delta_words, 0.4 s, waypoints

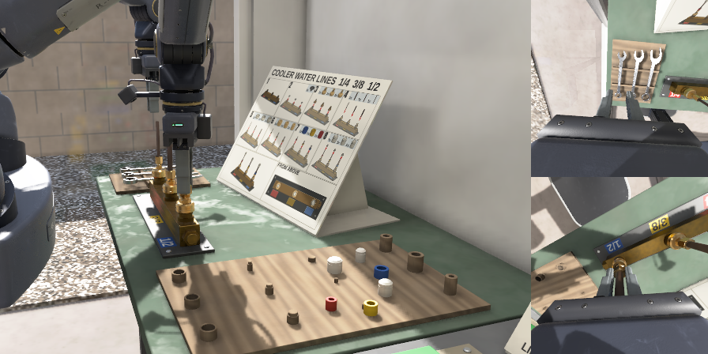R -130 247 888, 0 100 0, 0 0 100, 20. L -264 181 1326, 0 100 0, 35 0 -94, 24. Base. Camera 1131, 0 26 97, 100 -1 0

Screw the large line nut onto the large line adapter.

R left 1 cw 50 close 6 L right 0 B500500500
